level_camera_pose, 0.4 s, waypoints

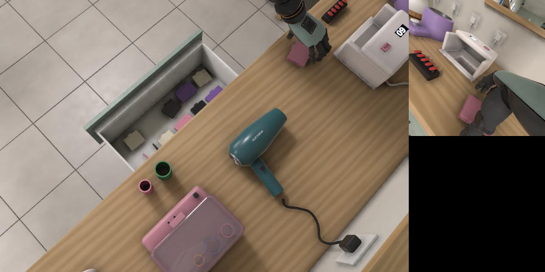R 337 885 534, 11 99 5, 87 -7 -49, 87, tips 15 -4 125, 25 98 126, 5 98 125, -15 97 122, -37 91 108. Camera 1297, 4 96 27, 100 -4 0
R584721384511599505587493451087t500500500i500500500m500500500r500500500l500500500

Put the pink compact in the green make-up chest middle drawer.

R584726383511599504585493449058t500515500i498485499m500484500r502484500l501492501
